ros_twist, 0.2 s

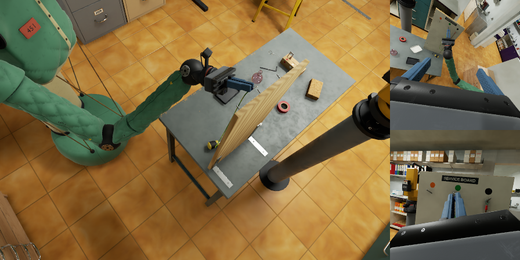R 902 -88 459, 87 -29 40, -44 -84 33, 5. L 565 244 713, 48 -71 -51, -61 -69 38, 110. Camera 810 -513 1022, -4 40 -92, 96 26 7

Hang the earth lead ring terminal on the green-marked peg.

right_twist: {linear: {x: 0.007, y: -0.004, z: -0.002}, angular: {x: 0.00, y: 0.00, z: 0.00}}
right_gripper: {position: 0.000}
left_twist: {linear: {x: 0.000, y: 0.000, z: 0.000}, angular: {x: 0.00, y: 0.00, z: 0.00}}
left_gripper: {position: 0.110}
